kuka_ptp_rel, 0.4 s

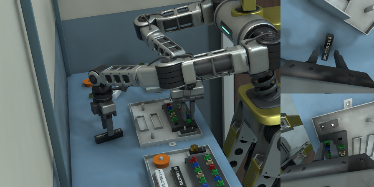R joints 83 12 -103 120 -104 81 21, 260 9 43, 0 0 -100, 100 0 0, 18. L joints 84 -1 -101 47 -86 78 -119, 550 3 44, 0 0 -100, -23 97 0, 46. Torso joints 440. Base. Camera 579 1427 897, -10 -88 -46, -98 16 -10

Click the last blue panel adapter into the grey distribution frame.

R: PTP_REL {A1 4.08, A2 16.88, A3 1.18, A4 11.70, A5 2.51, A6 0.84, A7 -5.97}
L: PTP_REL {A1 0.01, A2 0.05, A3 0.01, A4 0.06, A5 0.01, A6 0.00, A7 0.00}
